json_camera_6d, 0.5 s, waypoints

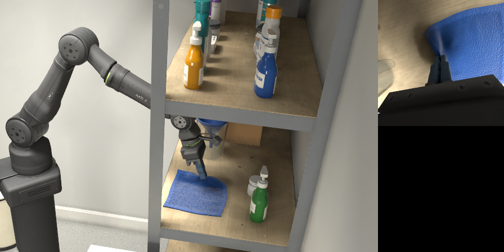R 47 163 1541, 28 87 41, -18 47 -87, 3. Camera 936, 6 -87 -49
{"arm": {"position": [0.047, 0.163, 1.541], "rotation": [0.943, -0.169, -0.288, -0.180, 0.466, -0.866], "gripper": 0.003}}

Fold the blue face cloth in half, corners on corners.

{"arm": {"position": [0.038, 0.164, 1.468], "rotation": [0.946, -0.176, -0.271, -0.181, 0.405, -0.896], "gripper": 0.000}}
